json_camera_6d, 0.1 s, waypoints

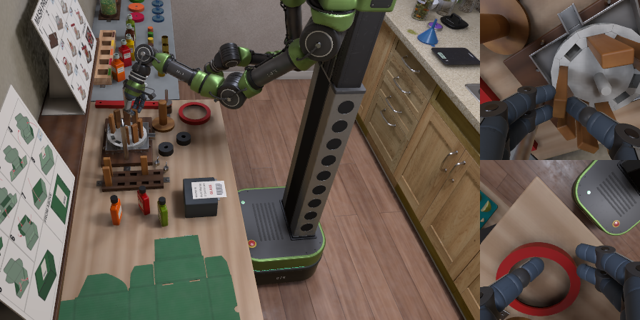R -119 -279 1838, -9 72 69, 85 41 -32, 32, tips 0 -25 145, 12 24 146, -12 24 147. L -410 -193 1647, -20 62 76, -45 63 -63, 9, tips 0 13 145, 12 -13 146, -12 -13 146. Base. Camera 1170, 9 -71 -69
{"right": {"position": [-0.119, -0.279, 1.838], "rotation": [0.514, -0.563, 0.647, 0.853, 0.412, -0.320], "gripper": 0.032, "thumb": [0.000, -0.025, 0.145], "index": [0.012, 0.024, 0.146], "middle": [-0.012, 0.024, 0.147]}, "left": {"position": [-0.410, -0.193, 1.647], "rotation": [0.870, 0.469, -0.153, -0.451, 0.630, -0.632], "gripper": 0.009, "thumb": [0.000, 0.013, 0.145], "index": [0.012, -0.013, 0.146], "middle": [-0.012, -0.013, 0.146]}, "base": [0.000, 0.000, 0.000]}

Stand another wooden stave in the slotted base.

{"right": {"position": [-0.119, -0.279, 1.838], "rotation": [0.517, -0.560, 0.648, 0.852, 0.415, -0.321], "gripper": 0.032, "thumb": [0.000, -0.025, 0.145], "index": [0.012, 0.024, 0.146], "middle": [-0.012, 0.024, 0.147]}, "left": {"position": [-0.409, -0.199, 1.642], "rotation": [0.872, 0.465, -0.154, -0.448, 0.629, -0.635], "gripper": 0.016, "thumb": [0.000, 0.017, 0.145], "index": [0.012, -0.016, 0.146], "middle": [-0.012, -0.017, 0.146]}, "base": [0.000, 0.000, 0.000]}
